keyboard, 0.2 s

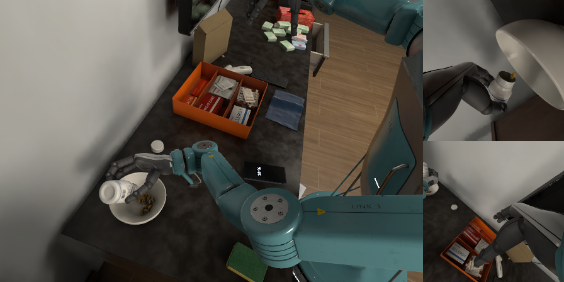R 190 269 616, 0 100 0, -95 0 30, 96, tips 15 -12 123, 21 106 124, 4 106 125. L -156 538 265, -62 12 -78, 78 0 -62, 46, tips 16 -13 124, 21 -73 125, 4 -74 125. Camera 679, 9 77 63, 99 -12 0

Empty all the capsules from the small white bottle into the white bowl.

L> d3 s4 k1 e2 j2 x15
